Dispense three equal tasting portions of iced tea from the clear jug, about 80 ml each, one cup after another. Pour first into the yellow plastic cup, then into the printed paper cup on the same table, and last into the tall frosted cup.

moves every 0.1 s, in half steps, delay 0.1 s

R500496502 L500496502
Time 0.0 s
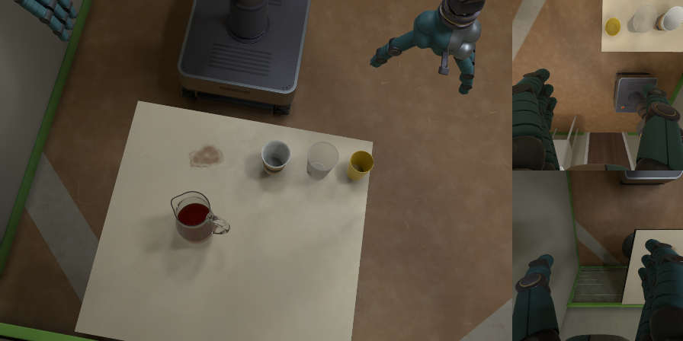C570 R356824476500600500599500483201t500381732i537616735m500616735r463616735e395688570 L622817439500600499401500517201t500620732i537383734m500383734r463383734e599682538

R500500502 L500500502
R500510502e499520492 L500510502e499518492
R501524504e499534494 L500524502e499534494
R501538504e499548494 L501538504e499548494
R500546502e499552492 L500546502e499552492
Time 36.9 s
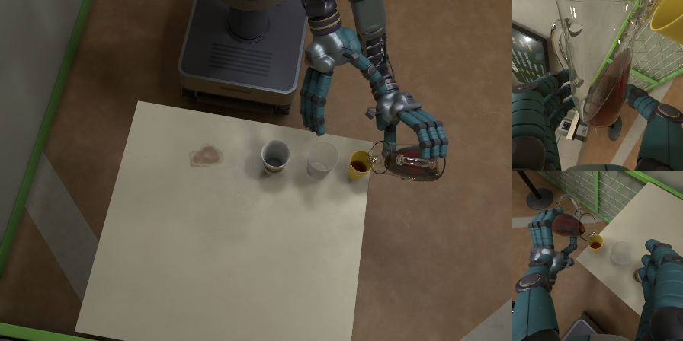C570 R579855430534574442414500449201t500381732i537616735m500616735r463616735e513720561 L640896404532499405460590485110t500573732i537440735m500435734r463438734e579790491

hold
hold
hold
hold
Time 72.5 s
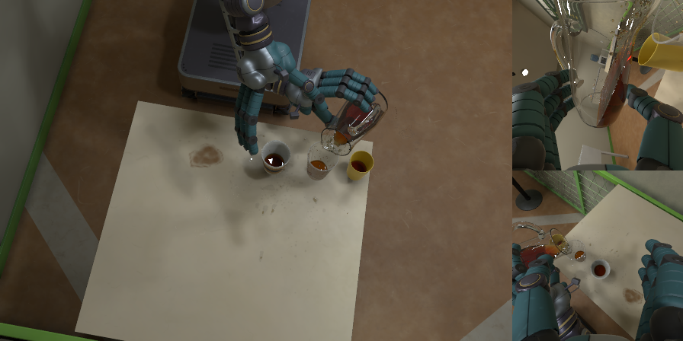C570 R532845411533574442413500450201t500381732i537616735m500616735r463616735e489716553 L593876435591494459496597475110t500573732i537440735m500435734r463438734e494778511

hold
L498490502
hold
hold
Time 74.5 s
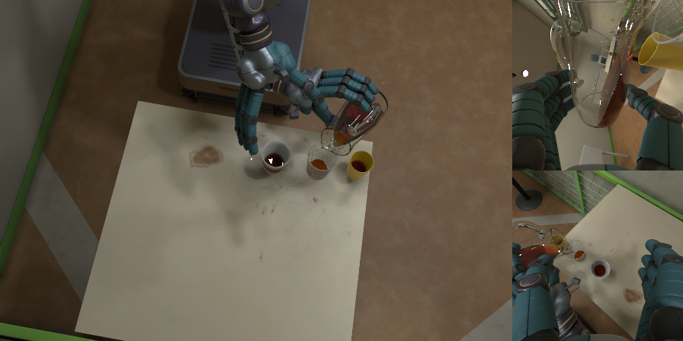C570 R532845411533574442413500450201t500381732i537616735m500616735r463616735e489716553 L593875435591494459496597476110t500573732i537440735m500435734r463438734e494778511

hold
hold
L498494502
L499502504492500503500
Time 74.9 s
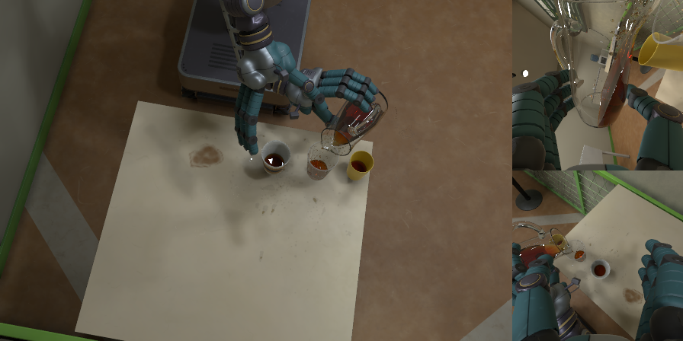C570 R532845411533574442413500450201t500381732i537616735m500616735r463616735e489716553 L593875435591494459496597476110t500573732i537440735m500435734r463438734e494778511

L501512504485500509500
L501516504484500511500
L499514504486500511500
L499504504491500508500
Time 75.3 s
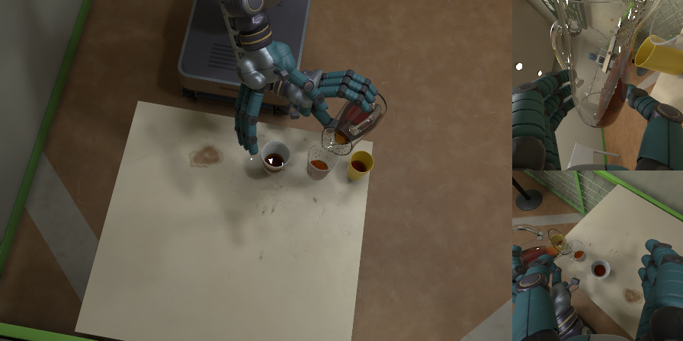C570 R532845410533574442413500450201t500381732i537616735m500616735r463616735e489716553 L593880435591495459490594467110t500573732i537440735m500435734r463438734e495781510

L498496502
hold
hold
hold
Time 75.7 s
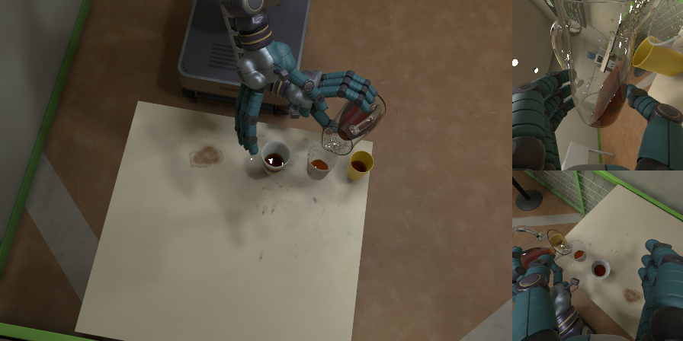C570 R532845411533574442413500450201t500381732i537616735m500616735r463616735e489716553 L593881435591496459489593466110t500573732i537440735m500435734r463438734e495781510

hold
hold
hold
hold
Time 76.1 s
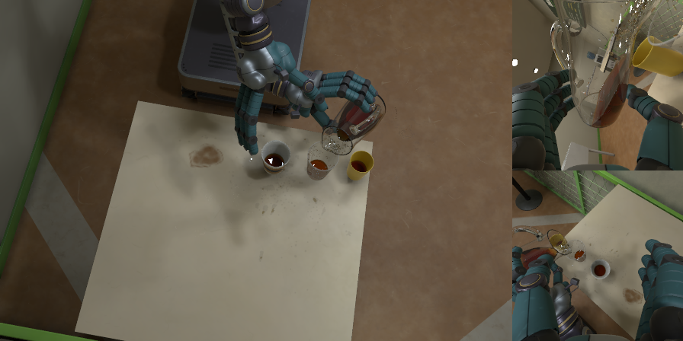C570 R532845411533574442413500450201t500381732i537616735m500616735r463616735e489716553 L593881435591496459488593466110t500573732i537440735m500435734r463438734e495781510

hold
hold
hold
hold
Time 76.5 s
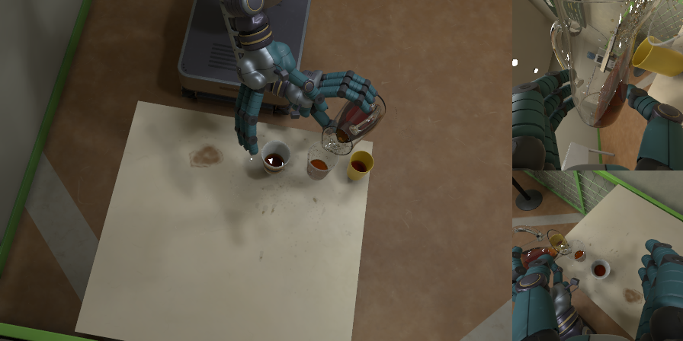C570 R532845411533574442413500450201t500381732i537616735m500616735r463616735e489716553 L593881435591496459488593466110t500573732i537440735m500435734r463438734e495781510

hold
hold
hold
hold
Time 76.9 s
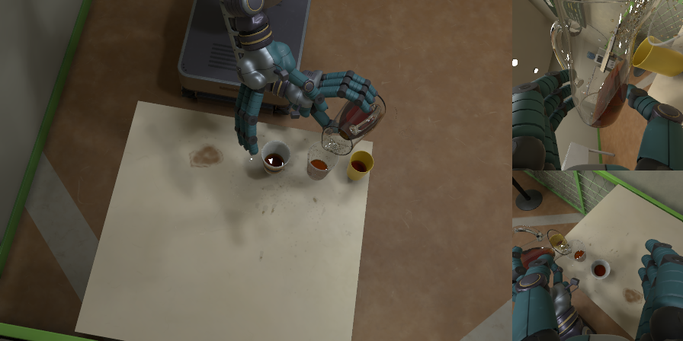C570 R532845411533574442413500450201t500381732i537616735m500616735r463616735e489716553 L593881435591496459488593466110t500573732i537440735m500435734r463438734e495781510

hold
hold
hold
hold
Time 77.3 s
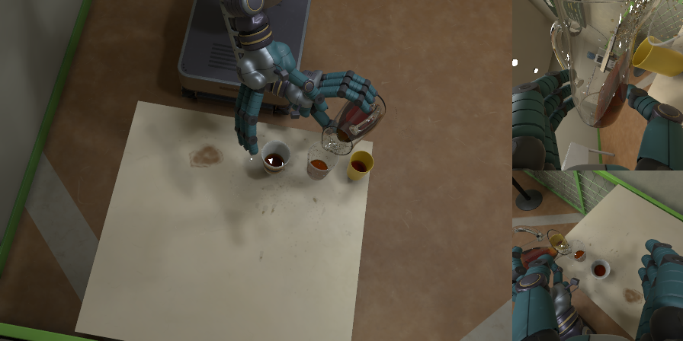C570 R532845411533574442413500450201t500381732i537616735m500616735r463616735e489716553 L593881435591496459489593466110t500573732i537440735m500435734r463438734e495781510

hold
hold
hold
hold
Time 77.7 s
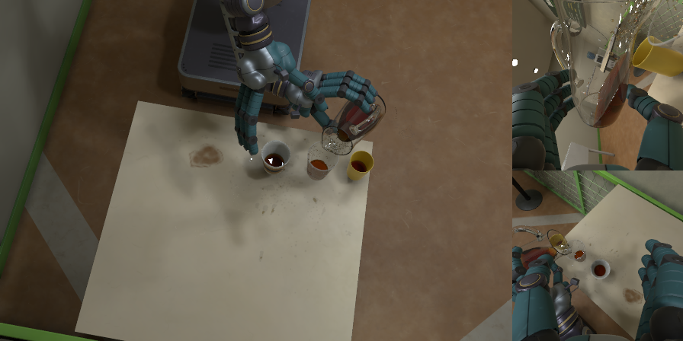C570 R532845411533574442413500450201t500381732i537616735m500616735r463616735e489716553 L593881435591496459488593466110t500573732i537440735m500435734r463438734e495781510

hold
hold
hold
hold
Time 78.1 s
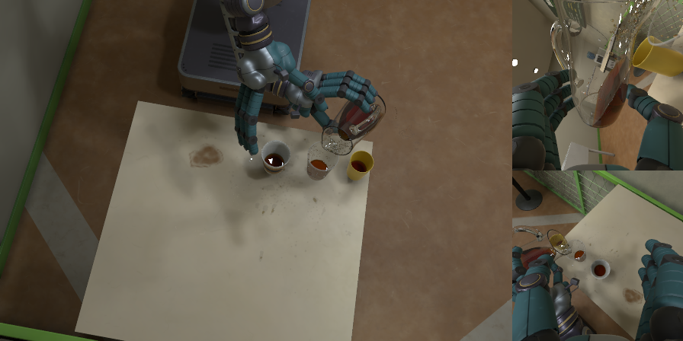C570 R532845411533574442413500450201t500381732i537616735m500616735r463616735e489716553 L593881435591496459488593466110t500573732i537440735m500435734r463438734e495781510

hold
hold
hold
hold
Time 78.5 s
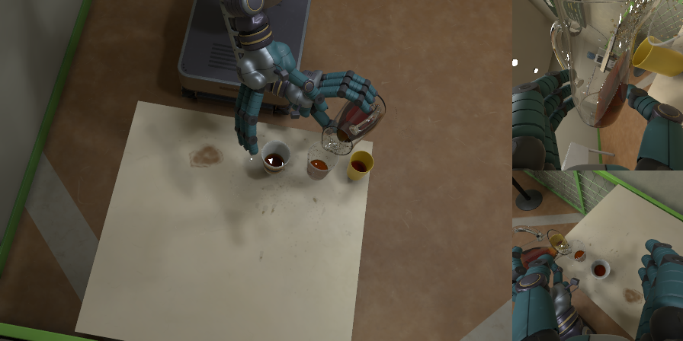C570 R532845411533574442413500450201t500381732i537616735m500616735r463616735e489716553 L593881435591496459488593466110t500573732i537440735m500435734r463438734e495781510

hold
hold
hold
hold
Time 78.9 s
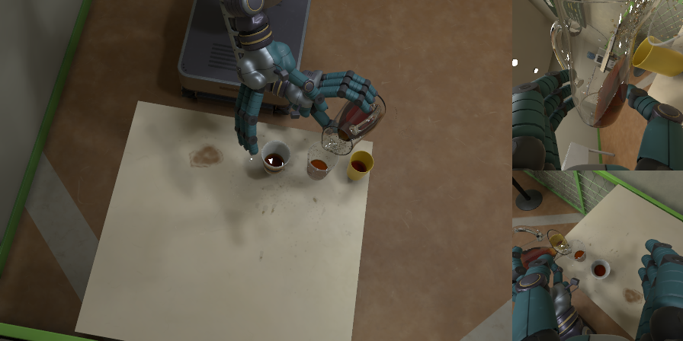C570 R532845411533574442413500450201t500381732i537616735m500616735r463616735e489716553 L593881435591496459488593466110t500573732i537440735m500435734r463438734e495781510

hold
hold
hold
hold
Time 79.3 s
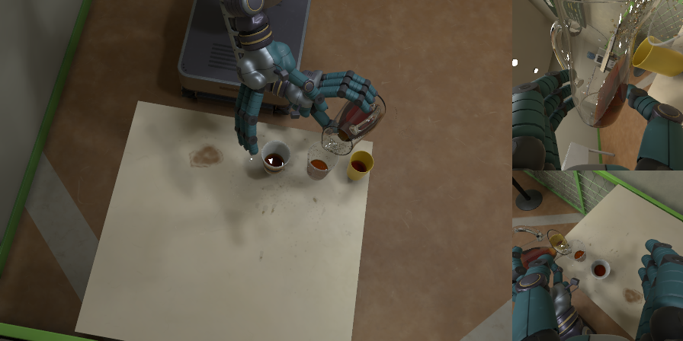C570 R532845411533574442413500450201t500381732i537616735m500616735r463616735e489716553 L593881435591496459488593466110t500573732i537440735m500435734r463438734e495781510

hold
hold
hold
hold
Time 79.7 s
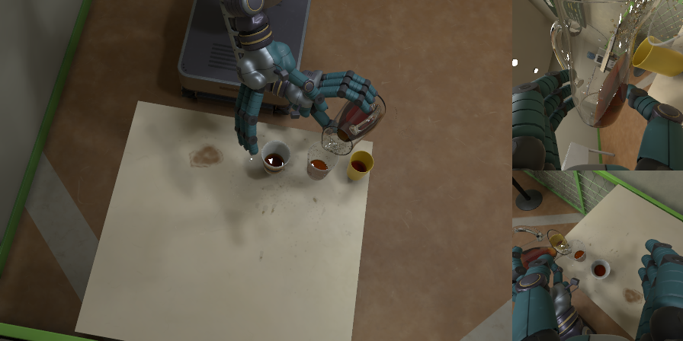C570 R532845411533574442413500450201t500381732i537616735m500616735r463616735e489716553 L593881435591496459488593466110t500573732i537440735m500435734r463438734e495781510

hold
hold
hold
hold
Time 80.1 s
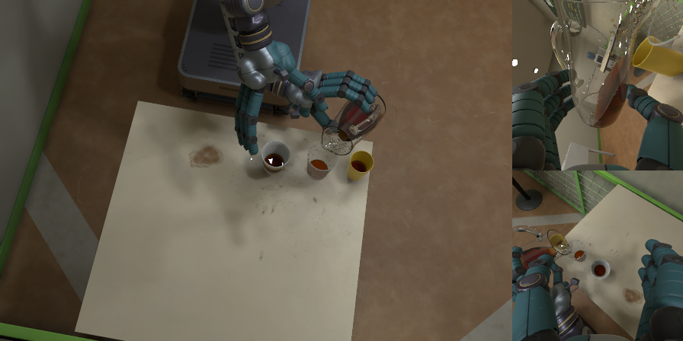C570 R532845411533574442413500450201t500381732i537616735m500616735r463616735e489716553 L593881435591496459488593466110t500573732i537440735m500435734r463438734e495781510

hold
hold
hold
hold
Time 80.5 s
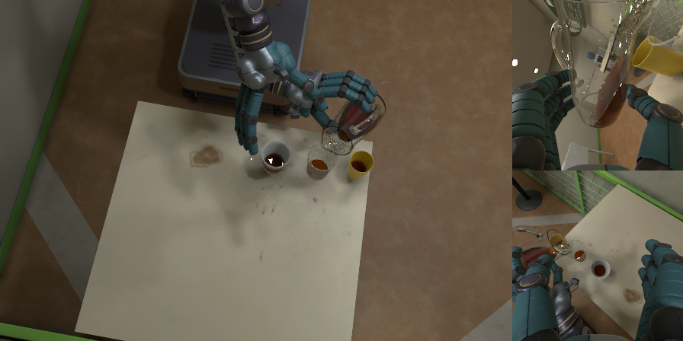C570 R532845411533574442413500450201t500381732i537616735m500616735r463616735e489716553 L593881435591496459488593466110t500573732i537440735m500435734r463438734e495781510

hold
hold
hold
hold
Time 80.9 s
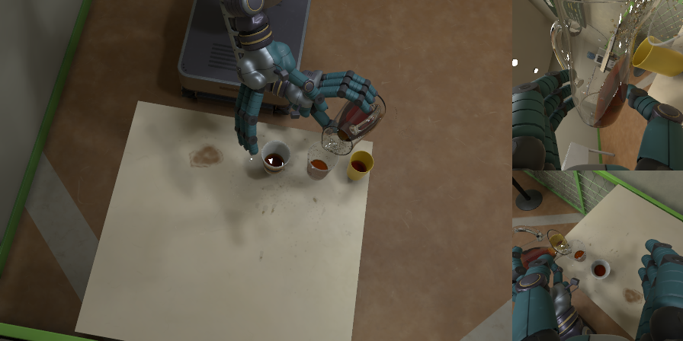C570 R532845411533574442413500450201t500381732i537616735m500616735r463616735e489716553 L593881435591496459488593466110t500573732i537440735m500435734r463438734e495781510

hold
hold
hold
hold
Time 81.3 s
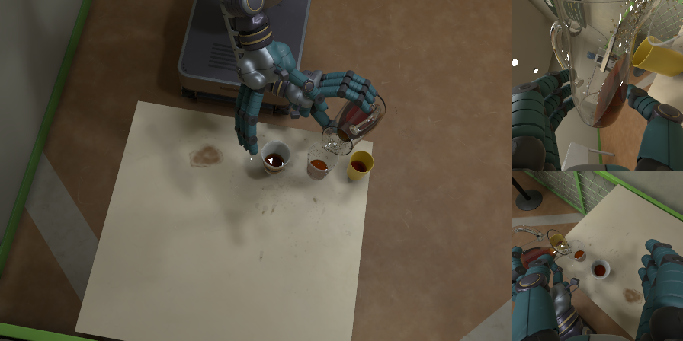C570 R532845411533574442413500450201t500381732i537616735m500616735r463616735e489716553 L593881435591496459488593466110t500573732i537440735m500435734r463438734e495781510

hold
hold
hold
hold
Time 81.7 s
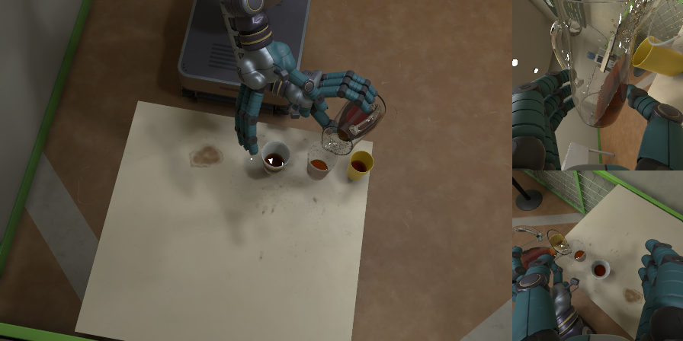C570 R532845411533574442413500450201t500381732i537616735m500616735r463616735e489716553 L593881435591496459489593466110t500573732i537440735m500435734r463438734e495781510

hold
hold
L498488502500500500500
L498486502502500498500
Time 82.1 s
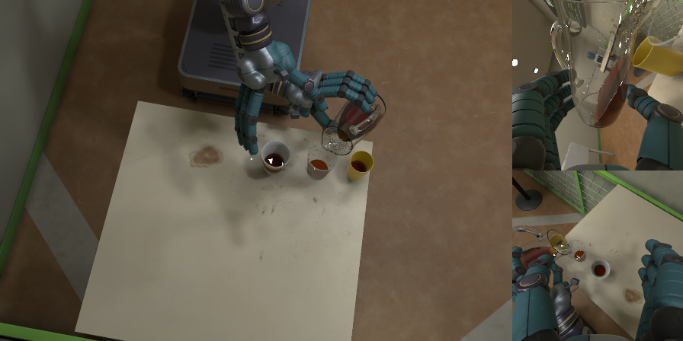C570 R532845411533574442413500450201t500381732i537616735m500616735r463616735e489716553 L593881435591497459489593466110t500573732i537440735m500435734r463438734e495780510

L498482502503500495500
L498480502505500495500
L498478502505500495500
L498480502503500495500
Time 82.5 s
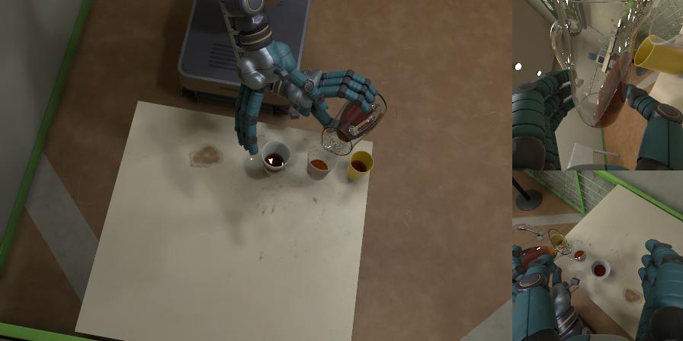C570 R532845411533574442413500450201t500381732i537616735m500616735r463616735e489716553 L593878435591495459492595471110t500573732i537440735m500435734r463438734e495779511

L498482502503500495500
L498484502503500495500
L498484502
L498484502502500498500
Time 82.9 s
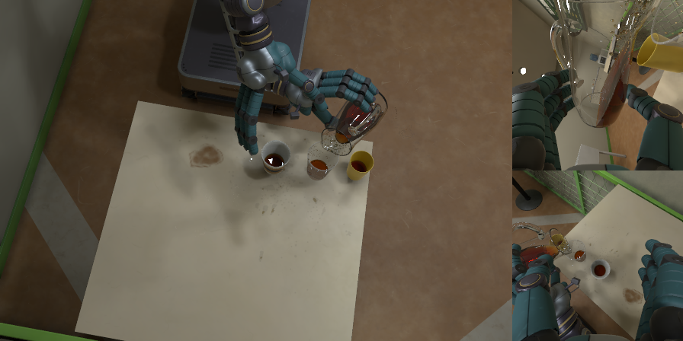C570 R532845411533574442413500450201t500381732i537616735m500616735r463616735e489716553 L593876435591494459495596474110t500573732i537440735m500435734r463438734e495779511

L498484502502500498500
L498486502502500498500
hold
L498490502
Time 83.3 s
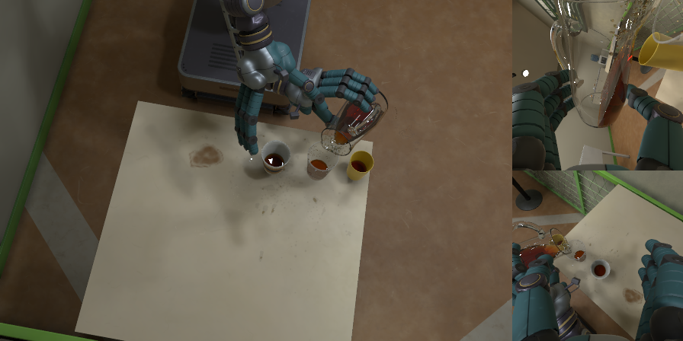C570 R532845411533574442413500450201t500381732i537616735m500616735r463616735e489716553 L593875435591493459496597476110t500573732i537440735m500435734r463438734e495778511

hold
hold
hold
hold
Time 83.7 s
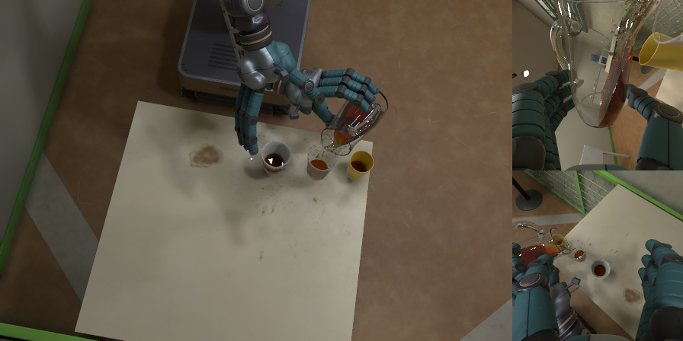C570 R532845411533574442413500450201t500381732i537616735m500616735r463616735e489716553 L593875435591493459496597476110t500573732i537440735m500435734r463438734e495778511

hold
hold
hold
hold
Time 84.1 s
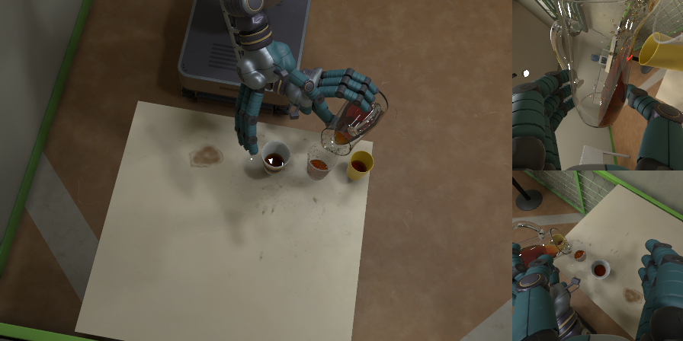C570 R532845411533574442413500450201t500381732i537616735m500616735r463616735e489716553 L593875435591493459496597476110t500573732i537440735m500435734r463438734e495778511

hold
hold
hold
L499500504494500503500
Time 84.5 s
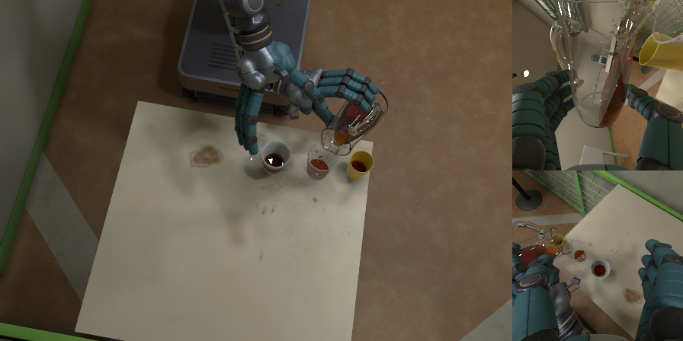C570 R532845411533574442413500450201t500381732i537616735m500616735r463616735e489716553 L593875435591493459496597476110t500573732i537440735m500435734r463438734e495778511

L499510504489500508500
L499514504486500511500
L500510502487500508500
L499502504493500505500
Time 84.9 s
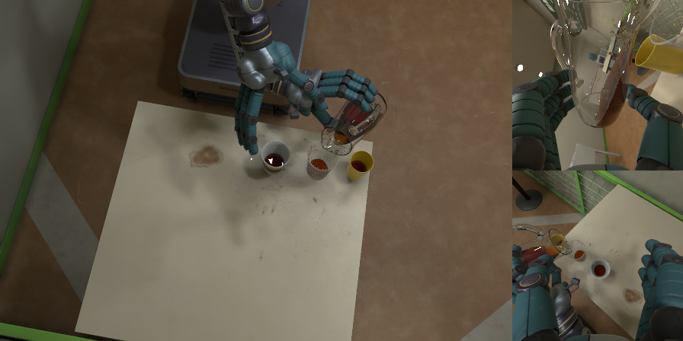C570 R532845411533574442413500450201t500381732i537616735m500616735r463616735e489716553 L593879435591495459491594468110t500573732i537440735m500435734r463438734e495780510

hold
L498490502
hold
hold
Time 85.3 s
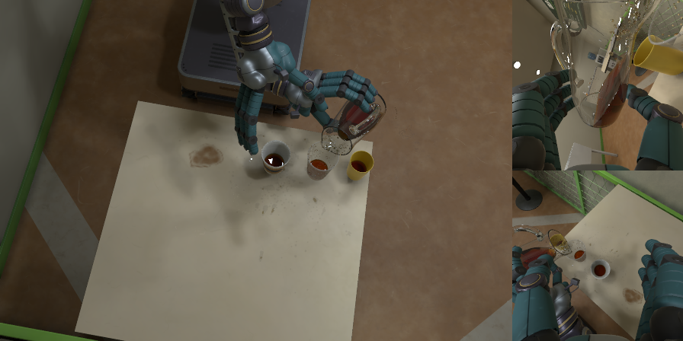C570 R532845411533574442413500450201t500381732i537616735m500616735r463616735e489716553 L593880435591496459490594468110t500573732i537440735m500435734r463438734e495780510

hold
hold
hold
hold
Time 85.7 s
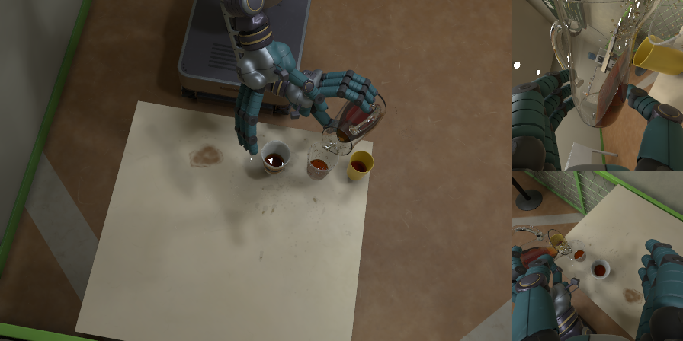C570 R532845411533574442413500450201t500381732i537616735m500616735r463616735e489716553 L593880435591496459490594468110t500573732i537440735m500435734r463438734e495780510

hold
hold
hold
hold
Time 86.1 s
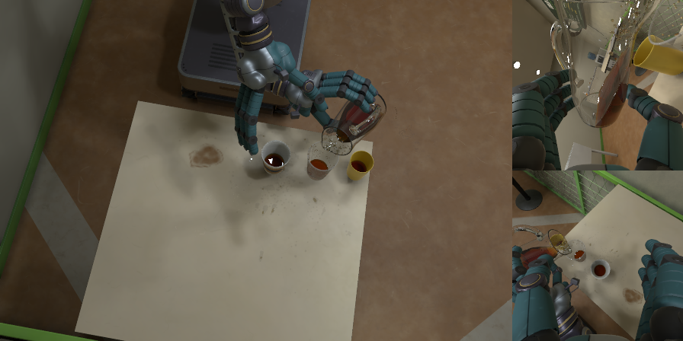C570 R532845411533574442413500450201t500381732i537616735m500616735r463616735e489716553 L593880435591496459490594468110t500573732i537440735m500435734r463438734e495780510

hold
hold
hold
hold
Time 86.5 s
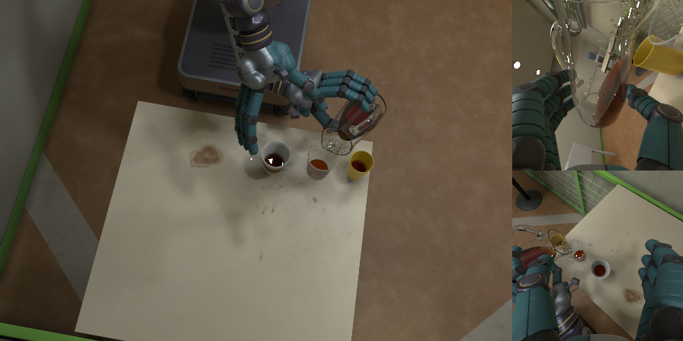C570 R532845411533574442413500450201t500381732i537616735m500616735r463616735e489716553 L593880435591496459490594468110t500573732i537440735m500435734r463438734e495780510

hold
hold
hold
hold
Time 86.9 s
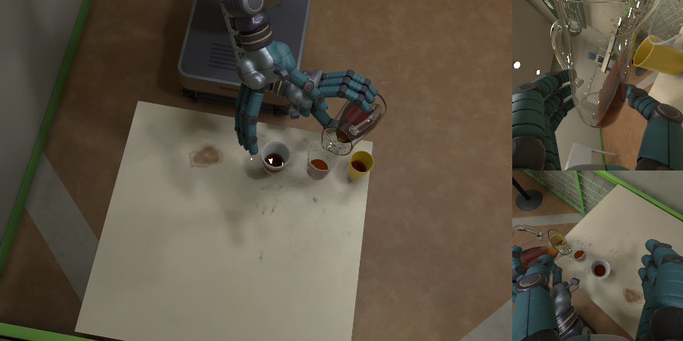C570 R532845411533574442413500450201t500381732i537616735m500616735r463616735e489716553 L593880435591496459490594468110t500573732i537440735m500435734r463438734e495780510

hold
hold
hold
hold
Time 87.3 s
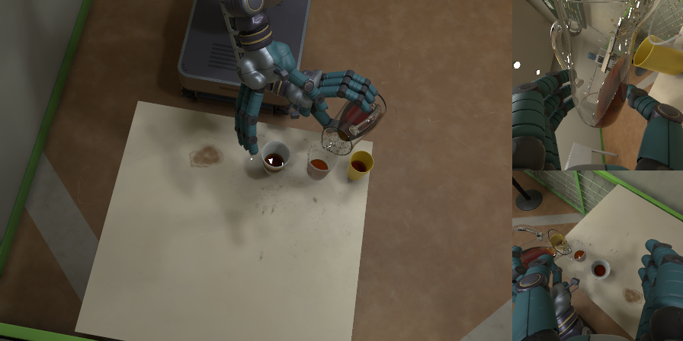C570 R532845411533574442413500450201t500381732i537616735m500616735r463616735e489716553 L593880435591496459490594468110t500573732i537440735m500435734r463438734e495780510

hold
hold
hold
hold
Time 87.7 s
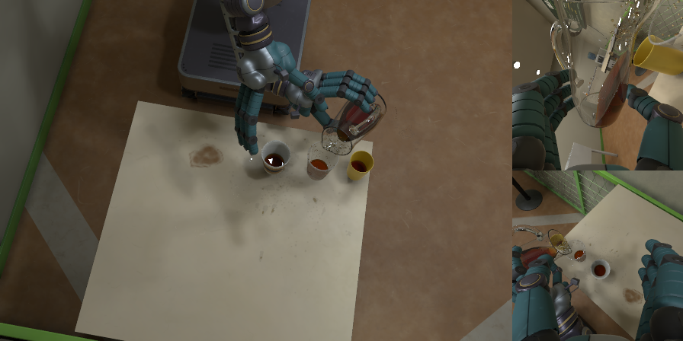C570 R532845411533574442413500450201t500381732i537616735m500616735r463616735e489716553 L593880435591496459490594468110t500573732i537440735m500435734r463438734e495780510

hold
hold
hold
hold
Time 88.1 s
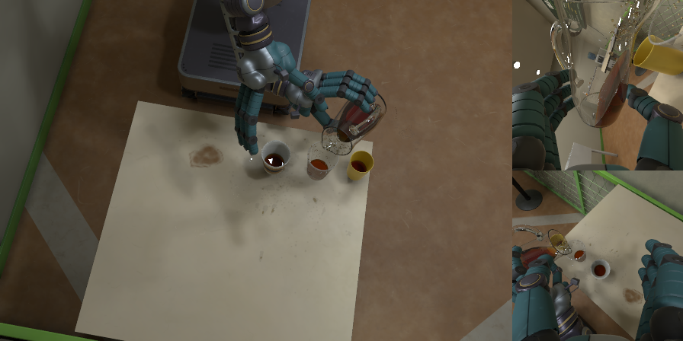C570 R532845411533574442413500450201t500381732i537616735m500616735r463616735e489716553 L593880435591496459490594468110t500573732i537440735m500435734r463438734e495780510

hold
hold
hold
hold
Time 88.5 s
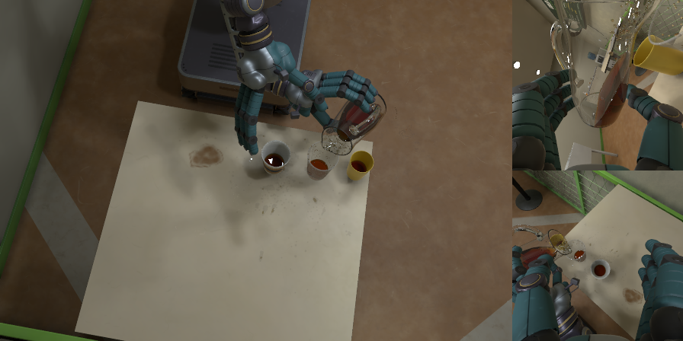C570 R532845411533574442413500450201t500381732i537616735m500616735r463616735e489716553 L593880435591496459490594468110t500573732i537440735m500435734r463438734e495780510

hold
hold
hold
hold
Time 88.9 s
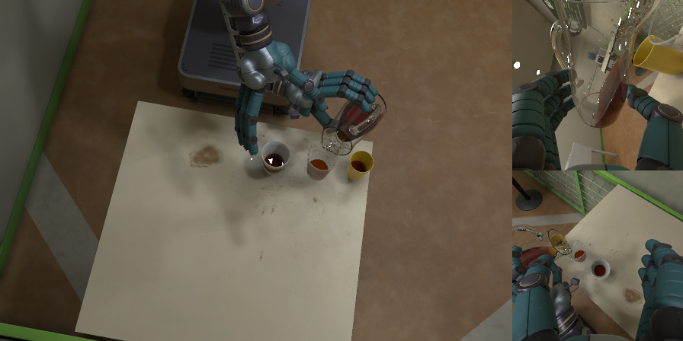C570 R532845411533574442413500450201t500381732i537616735m500616735r463616735e489716553 L593880435591496459490594468110t500573732i537440735m500435734r463438734e495780510

hold
hold
hold
hold
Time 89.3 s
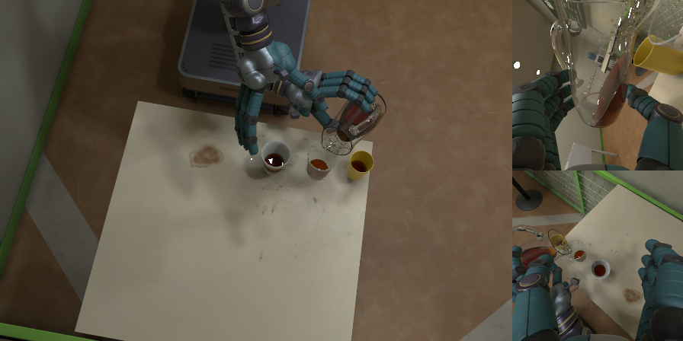C570 R532845411533574442413500450201t500381732i537616735m500616735r463616735e489716553 L593880435591496459490594468110t500573732i537440735m500435734r463438734e495780510

hold
hold
hold
hold
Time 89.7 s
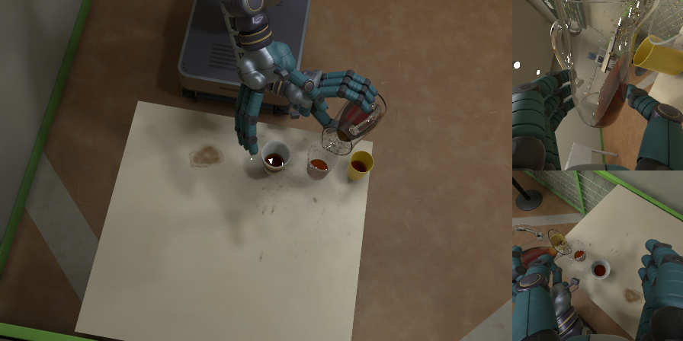C570 R532845411533574442413500450201t500381732i537616735m500616735r463616735e489716553 L593880435591496459490594468110t500573732i537440735m500435734r463438734e495780510

hold
hold
hold
hold
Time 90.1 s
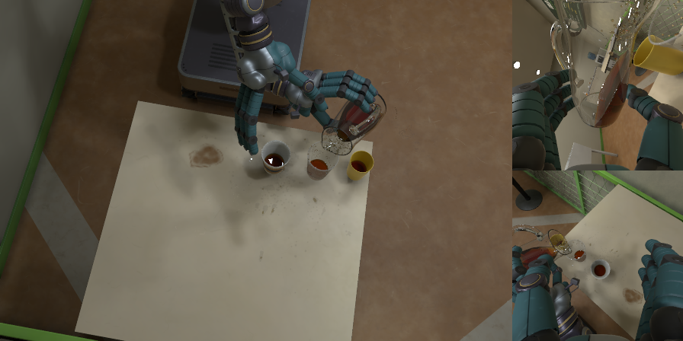C570 R532845411533574442413500450201t500381732i537616735m500616735r463616735e489716553 L593880435591496459490594468110t500573732i537440735m500435734r463438734e495780510

hold
hold
hold
hold
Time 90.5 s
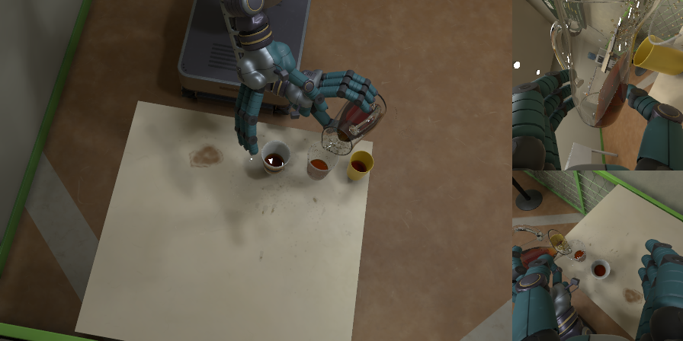C570 R532845411533574442413500450201t500381732i537616735m500616735r463616735e489716553 L593880435591496459490594468110t500573732i537440735m500435734r463438734e495780510

hold
hold
hold
hold
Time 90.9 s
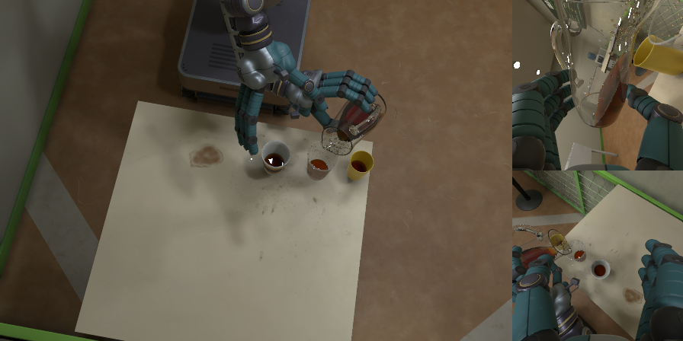C570 R532845411533574442413500450201t500381732i537616735m500616735r463616735e489716553 L593880435591496459490594468110t500573732i537440735m500435734r463438734e495780510

hold
hold
hold
hold
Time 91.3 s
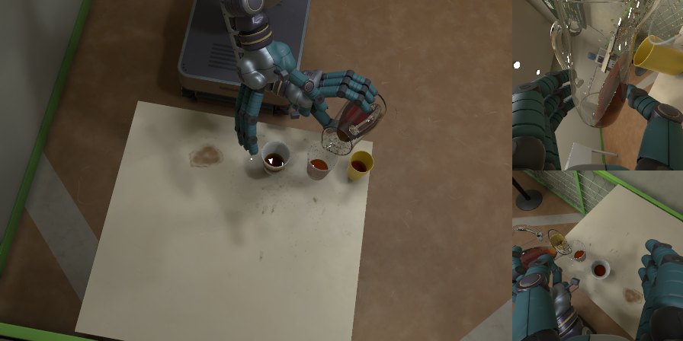C570 R532845411533574442413500450201t500381732i537616735m500616735r463616735e489716553 L593880435591496459490594468110t500573732i537440735m500435734r463438734e495780510

hold
hold
hold
hold
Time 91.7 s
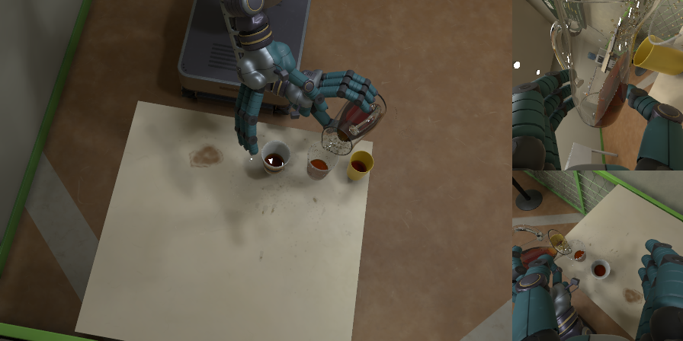C570 R532845411533574442413500450201t500381732i537616735m500616735r463616735e489716553 L593880435591496459490594468110t500573732i537440735m500435734r463438734e495780510

hold
hold
hold
hold
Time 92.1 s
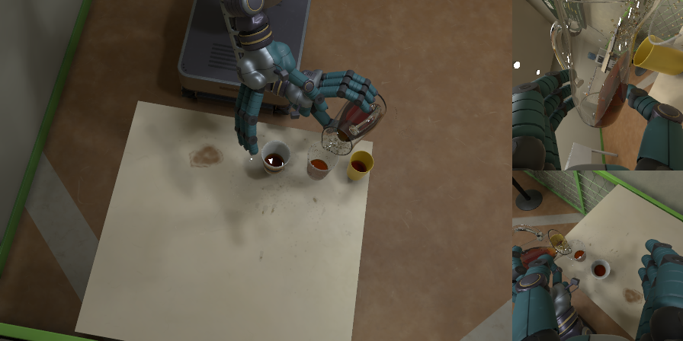C570 R532845411533574442413500450201t500381732i537616735m500616735r463616735e489716553 L593880435591496459490594468110t500573732i537440735m500435734r463438734e495780510

hold
hold
hold
hold
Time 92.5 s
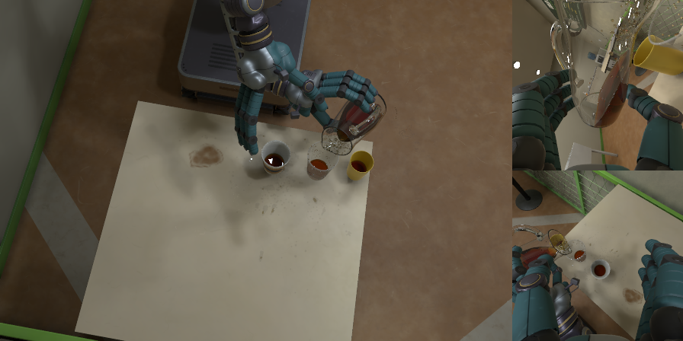C570 R532845411533574442413500450201t500381732i537616735m500616735r463616735e489716553 L593880435591496459490594468110t500573732i537440735m500435734r463438734e495780510

hold
hold
hold
R498492502 L498486502
